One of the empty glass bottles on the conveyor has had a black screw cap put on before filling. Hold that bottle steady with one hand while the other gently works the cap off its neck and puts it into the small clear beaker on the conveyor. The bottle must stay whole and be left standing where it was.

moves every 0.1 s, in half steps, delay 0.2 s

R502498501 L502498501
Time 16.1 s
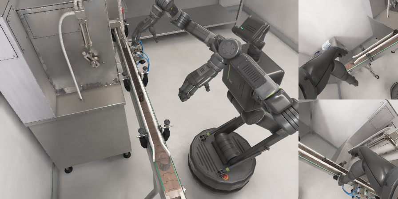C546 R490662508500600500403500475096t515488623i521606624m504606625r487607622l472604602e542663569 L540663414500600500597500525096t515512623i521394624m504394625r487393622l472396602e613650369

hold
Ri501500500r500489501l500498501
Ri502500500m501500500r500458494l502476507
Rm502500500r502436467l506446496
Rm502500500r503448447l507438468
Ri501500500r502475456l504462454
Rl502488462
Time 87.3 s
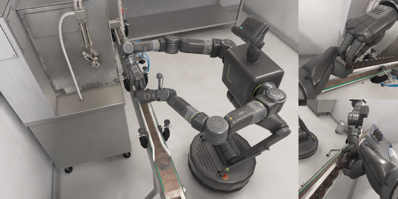C546 R479717486500600501544500410030t515524624i524569625m507569625r490541562l479539558e528687545 L480729485480559578597500525025t515470624i524430625m506431625r490457556l478458551e565700393

R504494501499594502500r500500502
R504498501499604502500e527490597
R504498499497606501500r500500502
R503496497498604499500r500499501
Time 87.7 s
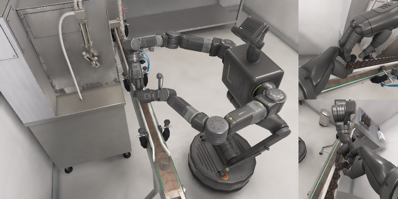C546 R479716487500600501486501401030t515524624i524569625m507569625r490541565l479539559e532687563 L480729486480559578597500525025t515470624i524430625m507430625r490457556l478458551e565700393

R504498495498600499500
R504496495500602500500
R504496495500604500500e505454480
R503496497499604502500
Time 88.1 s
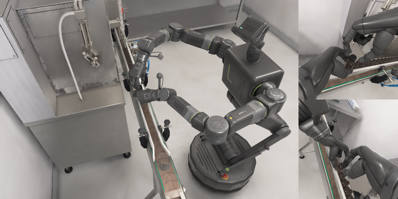C546 R479716486500600501425501434030t515524624i524569625m507569625r490540566l479539559e536680570 L480729485480559578597500525025t514470624i524430625m507430625r490457556l478458551e565700393

R503496497499606502500
R503498497500606500500e487464419
R501496496500608500500
R501498498500610500500
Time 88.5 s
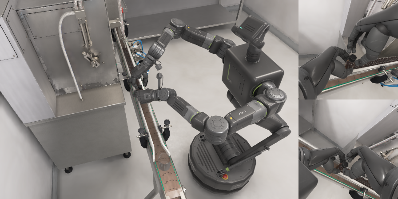C546 R479716486500600500400500501030t515524624i524569625m507569625r490540566l479539559e534672560 L480729486480559578597500525025t514470624i524430625m507430625r490457556l478458551e565700393

R503500499500604500500e491488399
R503508499501580498500
R505510498502554501500
R504512499500528500500
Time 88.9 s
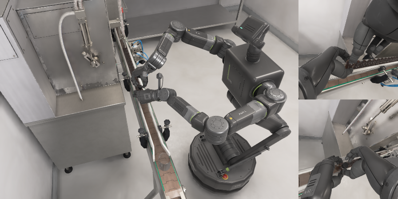C546 R479716486500600500420500561030t515524624i524569625m507569625r490540566l479539559e533669541 L480729485480559578597500525025t514470624i524430625m507430625r490457556l478458551e565700393

R504504501500510500500
hold
hold
hold
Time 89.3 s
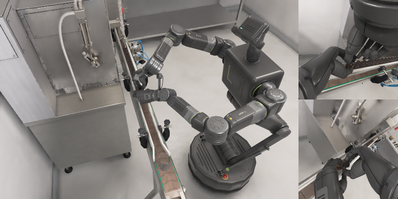C546 R479718486500600500432500574030t515524624i524569625m507569625r490540566l479539559e532670538 L480729485480559578597500525025t514470624i524430625m507430625r490457556l478458551e565700393

R501498496t500505500i499495500m500495500 Lt505465484m499517494
R502498494500496500500
R504498495500480500500i500495500m500495500
R504498499500458500500t500504500i500495500m500495500
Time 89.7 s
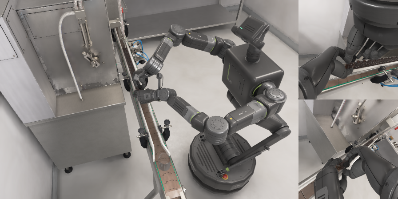C546 R479718485500600500432500573023t515528624i524566625m507566625r490540566l479539559e532670538 L480729485480559578597500525025t515470624i524430625m506430625r490457556l478458551e565700393

R503496503500428500500t500504500
R503496503500402500500t500501500i500499500m500499500e507506592
R503496503500390500500t501510497i499494498m499495498r500500499l500500499
R503498503500386500500t501521492i498489496m499491495r500500497l500500497
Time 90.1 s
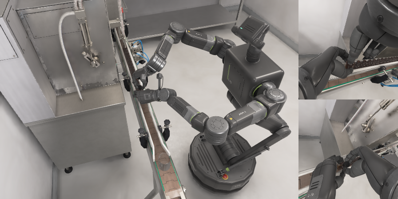C546 R479718485500600501403500526018t516530625i524563626m507563626r490540566l479539559e533670550 L480729485480559578597500525025t515470624i524430625m506430625r490457556l478458551e565700393

R501498503498386499500t501522492i498488496m499489495l501500497e513536583
R501498503498390499500i498487496r500500497
R502496501498394499500m500489496r500500497l501501497
R502496501500398500500t500519493i498488496
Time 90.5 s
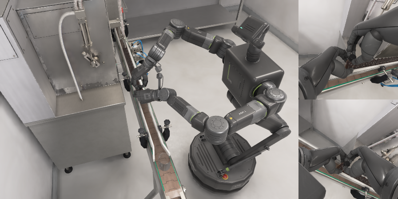C546 R480718486500600500413500450014t516533624i524562625m505561625r490540563l479539556e535677567 L480729486480559578597500525025t515470624i524430625m506430625r490457556l478458551e565700393

R500496500499424502500t500515495i498490497m500491497r500500497
R501498498499462502500r500501497l500500498e499512502
Rt500510497i499493498m500494497l500500498
R504496499t500510497r500501497l500500498
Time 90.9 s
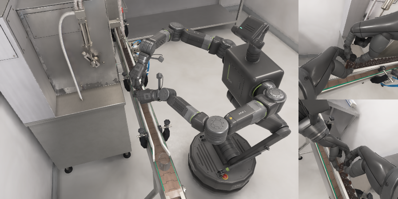C546 R479718486500600500442500418014t515532624i524561626m506561626r490540560l479540554e535683570 L480729486480559578597500525025t515470624i524430625m506430625r490457556l478458551e565700393

Rt500510497i499494498l500501498
Rr500501498 Lt504469487i498517495m500515495
Rt500512497i499493498 Lt503477491i498513496m500511496
Rt501513496m500493497r499502499l500501499 Lt502482494i498510497m500508497
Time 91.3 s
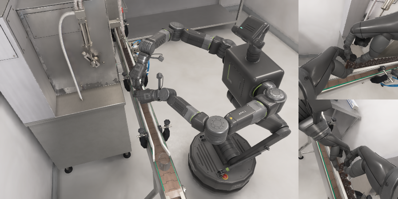C546 R479718486500600500442500418015t515532624i524561625m506562625r490541556l479541551e535682570 L480729486480559578597500525025t515470624i524430625m507430625r490457556l478458551e565700393

Rt501514495i499492497 Lt501486496i499508498m499506498
Rl500501500 Lt501489497i499507499m500505499
Rt501513496i498493497 Lt501490498i499506499m500504500
Rt501515496i498493498m500492497 Lt501492498i499505499m500503499
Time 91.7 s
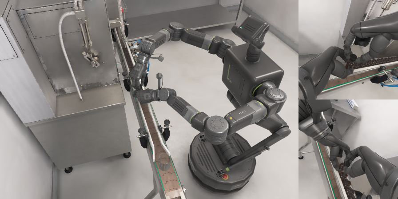C546 R479718486500600500442500418014t515532624i524560625m506561625r490543556l478542551e535682570 L480729486480559578597500525027t515471624i524429625m506430625r490457556l478458551e565700393

Rt502518494i498491497m500491496 Lt501493498i500504499m500503499
Rt502520494i498490497m500490496
Rt502518494 Lt500494499i500503500m500502500
R503500499t502517494i498491497m500491496 L503498499501500498500r500500501l500500501
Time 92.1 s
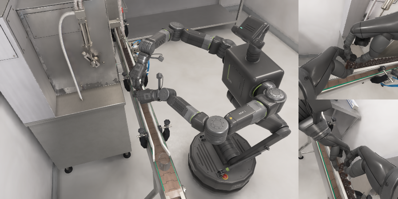C546 R479718486500600500442500418014t515532624i524561625m506562625r490543556l478542551e535682570 L480729486480559578597500525028t515472624i524429625m506430625r490457556l478458551e565700393

R503504499t502515495 L503498499501500496500
R503508499t502514496i498492498m499492497 L501498498502500494500t501495499i499503499
R503512499t501513496i498493498m499493497 L501500498503500492500
R503514499 L501498498503500491500m500503499r500501501
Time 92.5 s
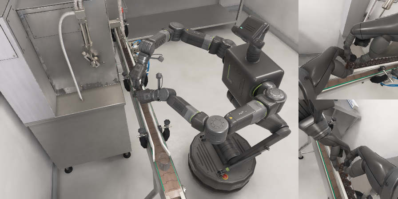C546 R479719486500600500442500418014t515532624i524561625m507562625r490543556l478542551e535683570 L480730486481559579597497525028t514472624i524429626m506429626r490457557l478458552e565700394

R503518499t501512496 L501498498503500491500
R503518499t501512497 L501496498503500491500l501501501
R504520499 L501498498501500490500
R504518499t502514496 L499496497501500490500
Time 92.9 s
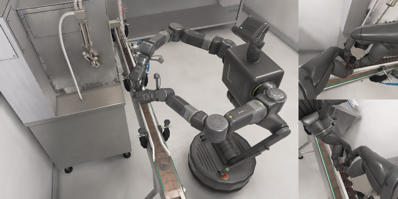C546 R479722486499600500442500418015t515532624i523561626m506561625r490543556l478542551e535684571 L480730486485558580596490525028t514472624i523429625m506429626r490458557l478459552e564699394

R503518499 L501498498503500491500t503497499i500501500m500503499r500500501
R503514499 L501502498503500491500t501497499i501500500m500503499l500500501
R503512499t501513496 L503502499503500492500r500500502
Rt501511497i499494498m500495498 Ll501500502
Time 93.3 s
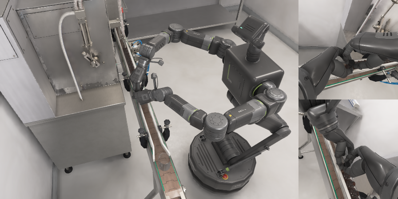C546 R479725486500600500442500418015t515531624i523561625m506561625r490543556l478542551e535686571 L479731485489558581595483525024t516469623i523431625m506430626r490458558l478459553e564698395

R503506499t501512497 L502498501501500498500
Rt501513496i499493497m500494498 L502498501i500501500
hold
hold
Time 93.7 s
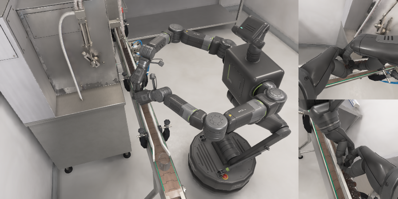C546 R479726486499600500442500418015t515532624i524561625m506561625r490543556l478542551e535686571 L479731485491557581595481525024t515469623i524431625m506430625r490458560l479459555e563698396

R502504501501498498500t501516495i499491497m500493497
R502504501501480498500t501517494i498490497m500492497 Lm500503499
R502504501500460500500t501518494 Lt501498500
R500502500500436500500t501517494 Lt501499500
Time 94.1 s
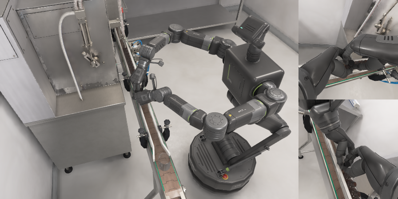C546 R479726486500600500449500414014t515532624i524561625m506561625r490543556l478542551e535687571 L479731485491557581595481525023t515469623i524431625m506430625r490458560l479459555e563698396

R500502500500420500500t501516495
R501502498500410500500e476518436
R503500499500410500500
R503498499500408500500t500515495i498491497
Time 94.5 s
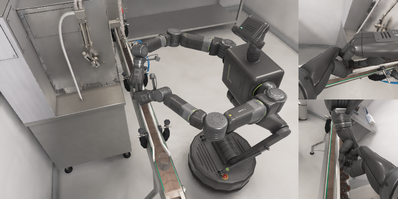C546 R479726486500600500501500400014t515533624i524561625m506562625r490543556l478542551e532691564 L479731485491557581595481525023t516468623i524431625m506430625r490458560l479459555e563698396

R503498499500414500500
R503494497500444500500t500514495i499491497
R504490499
Rt500515495i499490497 Lm500503500r500501500
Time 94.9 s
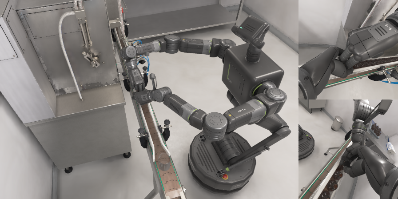C546 R479725486500600500547500412015t515532624i523561625m506562625r490543556l478542551e528691546 L479731485490557581595481525025t516470624i524431625m506429625r490458560l479459555e563698396

R506492502500498500500t501516495m500491496
Rt501517495 Lt500496499
Rt501516495 Lt500495499m500504499
Ri499492497m500492496 L503498499500500500500i500501500r500499499l500500499
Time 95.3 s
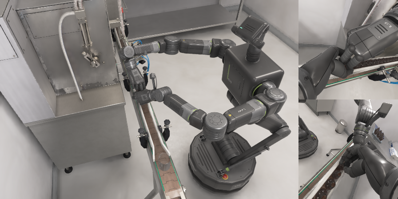C546 R479725486500600500548500412014t515532624i524561625m506561625r490543556l478542551e528691545 L479730486490558581595481525025t516470624i524431625m507429626r490459560l479459555e563697396

R504494499t501515495
R504488499 Lr500499498
R504480499m499493497 L503500499l500500499
R504476499m499492497 L503502499
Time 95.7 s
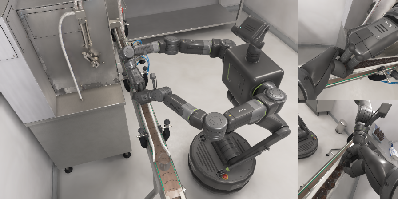C546 R479724486500600500548500412014t514532624i524560625m507561625r490543556l478542551e528690545 L479731486490558581595481525024t516469624i524432625m507430626r490458559l479459554e563697396

R505480498t502516495 Lt500499500i500499500
R503486497 Lr500500501l501500501
R503492499 L504500501
Lr500501502
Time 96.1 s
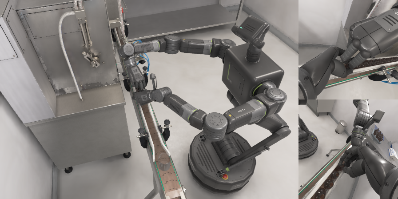C546 R479720486500600500548500412014t514532624i524560625m506561625r490543556l478542551e528688543 L479731485490558581595481525023t516469624i524431625m507430625r490458559l479459554e564698396

hold
hold
Lm500501500
Lt500499500
Lt500501500i500499500m500499500
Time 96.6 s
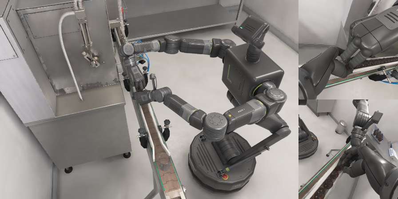C546 R479720486500600500548500412014t514532624i524560625m506561625r490543556l478542551e528688543 L479731485490558581595481525023t516468624i524431625m507430626r490459560l479459554e564698396

Lt500502500i500498500m500499500
Lt500503500i500497500m500498500
Lt500503500i500497500m500497500
Lt499511500i500493500m500493499r500500501l500501501
Lt499516501i500488501m500489500r500500502
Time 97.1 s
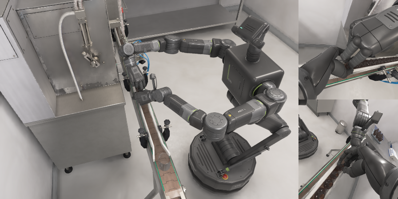C546 R479720486500600500548500412014t514532624i524560625m506561625r490543556l478542551e528688543 L480731486490558581595481525029t516472624i524428625m507427626r490459560l479459554e563698396

Li500490501m499488500r500501504l500500502
Lt500509500i500496500m499490500r500501504l500500502
Lt500504500m499499500
Lm500503500r500500502l500500502
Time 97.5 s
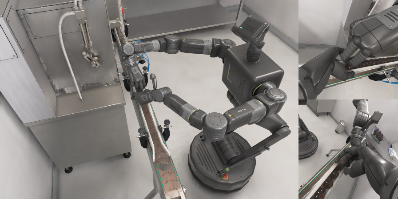C546 R479720486500600500548500412014t514532624i524560625m506561625r490543556l478542551e528688543 L479731486490558581595481525055t515486625i524418626m506415625r490460564l479460556e563698396

hold
Ll500500502
Rt503516495 L503494499
L503492499
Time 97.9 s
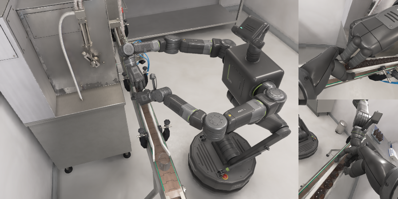C546 R479720486500600500548500412014t514532624i524560625m506561625r490543556l478542551e528688543 L479731486490558581595481525055t515488624i524419625m506418625r490460566l478460558e563698396

L504490495l501501501
L509488480499498502500
L517482459497494501500
L527474435496492501500
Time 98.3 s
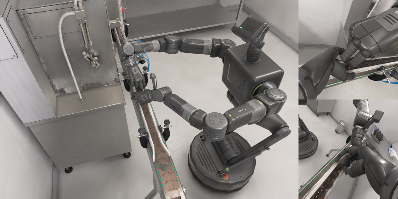C546 R479720486500600500548500412014t515532624i524560625m506561625r490543556l478542551e528688543 L480730483489558581595482526055t515488625i524419625m506418625r490460566l479461560e564697395

L538466418494490500500
L546460408494488500500
R505492498500502500500 L550458407494488500500
R506478494498506499500 L553458406494488500500
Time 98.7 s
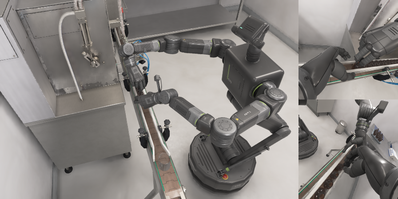C546 R479720486500600500548500412014t515532624i524560625m506561625r490543556l478542551e528688543 L486724469484561578593483533055t515488625i524419625m506418625r490460566l479461560e572693382

R509462480496514501500 L552458408494488500500e565470436
R517452453491522501500 L552460408493488502500
R524452426489528500500 L555460407493490502500
R529462406487530500500e500492494 L555464407494490500500
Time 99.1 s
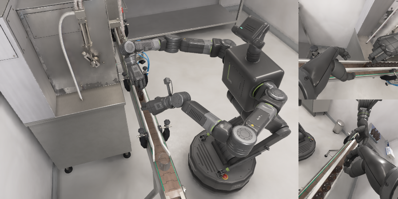C546 R480714481500600497540497408014t515532624i524560625m506561625r490543556l478542551e529686545 L496716450476564573590485542055t515488625i524419625m506418625r490460566l479461560e586687368

R531472396487532500500e500492489 L553464406494488500500
R534480393487532500500e499496485 L553468406494488500500
R534488393487534500500e499500480 L551470404494488500500
R534490393487534500500e501498475 L551470406494488500500
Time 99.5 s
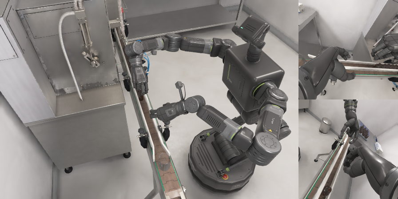C546 R487708458499599488517489402014t515532624i524560625m506561625r490543556l478542551e529685543 L508709428470567568585488551055t515488625i524419625m506418625r490460566l479461560e602685358

R532496393485534499500e501492468 L551472406492488499500
R532498393485532501500 L551476406492488499500
R531502394487532502500 L550478403494488500500
R533504395487534500500 L550478403493488502500
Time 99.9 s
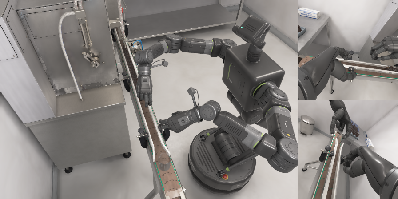C546 R493707435495598480493480402014t515532624i524560625m506561625r490543556l478542551e529683537 L518704407464570561580490559055t515488625i524419625m506418625r490460566l479461560e619685352

R533508395487534500500 L549478405493488502500
R533510395487534502500e515476435 L548480407492488499500
R531514396487534502500e521470425 L547482404492488499500
R531516396487534500500e528474416 L545484404494488500500
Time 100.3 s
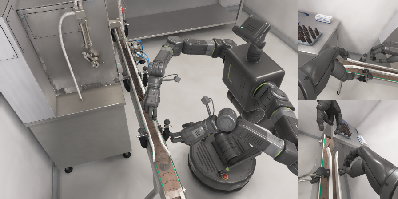C546 R499709416491596474474473407014t515532624i524560625m506561625r490543556l478542551e531680525 L526701389459572555576493565055t515488625i524419625m506418625r490460566l479461560e635689349

R531520396487534500500e529500406 L546486402493488502500
R531526396487534502500e531530403 L546488402493488502500
R529528402487532502500e536540400 L543486405493488502500
R525534420489528500500 L537490420494488500500
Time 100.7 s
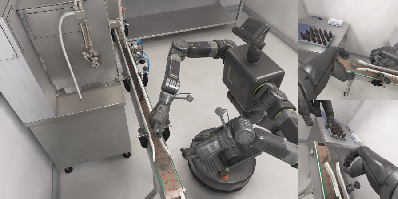C546 R505713394485594469453465419014t515532624i524560625m506561625r490543556l478542551e536679507 L535698368454575548570497571055t515488625i524419625m506418625r490460566l479461560e647693350

R518530438491524501500 L529492436494490500500
R509524463493518502500e527532448 L519494458
R507516481496510501500e516532467 L512496479498498499500
L505496493
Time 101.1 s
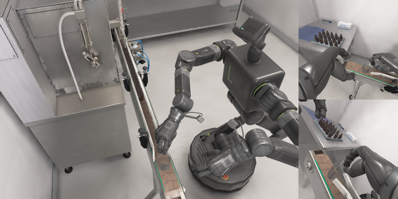C546 R509720379479592466440460430014t515532624i524560625m506561625r490543556l478542551e543686493 L542697353451576542565500576055t515488625i524419625m506418625r490460566l479461560e653695350

R501500503
L501496503
hold
hold
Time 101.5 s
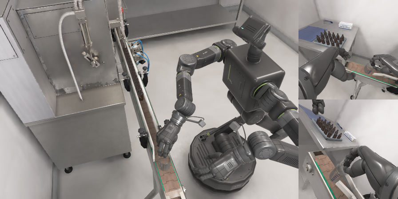C546 R509720378479591465440460431014t515532624i524560625m506561625r490543556l478542551e543688492 L542697352451576542565500576055t515488625i524419625m506418625r490460566l479461560e653695351

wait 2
R501498504 L500496506
Rt501516495i498492498m500492496
R501498504
hold
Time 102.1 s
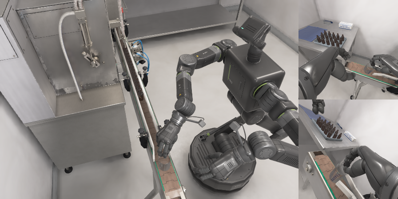C546 R509721379479591466440460431014t515532624i524561625m506561625r490543556l478542551e543688492 L542697353451576542565500576055t515488625i524419625m506418625r490460566l479461560e653695350

L503498503
Rt500514496i498492497m500493497
R501502503
R501506503503500497500
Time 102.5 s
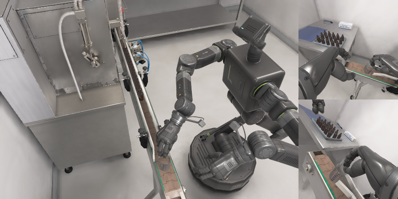C546 R509721379479591466440460431015t515531624i524560625m506561625r490543556l478542551e543688492 L542697353451576542565500576055t515488625i524419625m506418625r490460566l479461560e653695351

R500514500506500496500i499494498
R500516500508500496500
R503516499508500496500
R502508501
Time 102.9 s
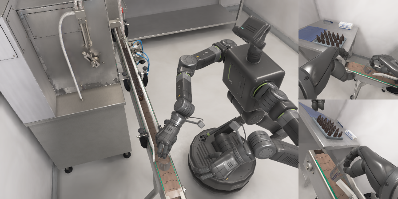C546 R509724378481593469439464430015t514531624i524560625m507561625r490543556l478542551e544689490 L542697353451576542565500576055t515488625i524419625m506418625r490460566l479461560e653695351

R501504503t502514496
R501500504500500500500 L501496504
Rm500494498
hold
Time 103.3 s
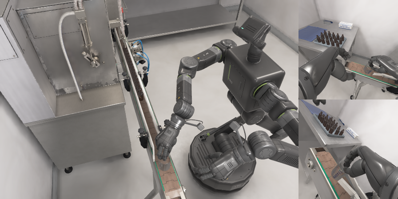C546 R509725378482594471438466429015t515531624i524560625m507561625r490543556l478542551e545690489 L542697353451576542565500576055t515488625i524419625m506418625r490460566l479461560e653695350

hold
Rt501509497i499496498m500496498
Rt500502500i500499500m500499500
Rt500499500i500501500m500501500
